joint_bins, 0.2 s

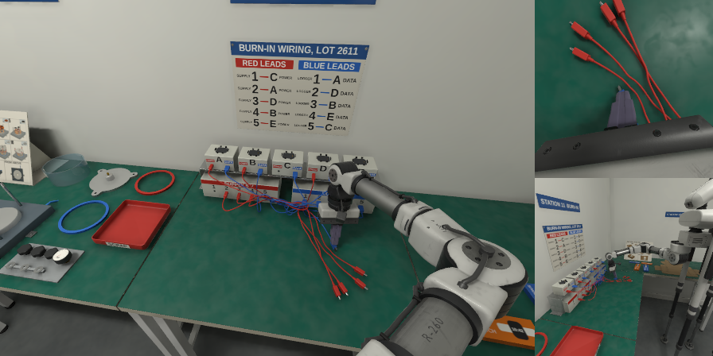R joints 54 89 -101 83 97 -94 -159, 739 -141 35, -29 -3 -96, -13 99 1, 0. Torso joints 652. Base. Head 7 39. Camera 255 11 655, 77 10 -63, 13 -99 0

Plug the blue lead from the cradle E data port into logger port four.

128 127 128 125 127 128 125 0 128 128 128 128 128 128
